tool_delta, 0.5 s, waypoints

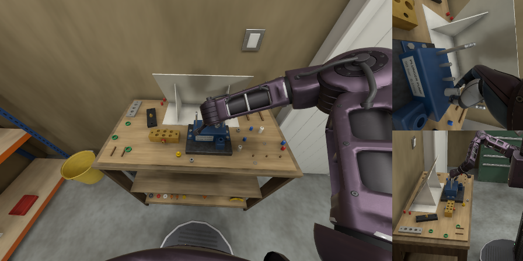R 90 404 397, 47 87 16, -30 -1 95, 6, tips 13 26 104, 13 52 105, 5 37 54, -8 35 48, -18 35 44. Base. Head 6 49. Camera 537, 0 75 66, 100 0 0

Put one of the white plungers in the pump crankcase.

R500500500500500500508t500494500i500506500m500500500r500500500l500499501
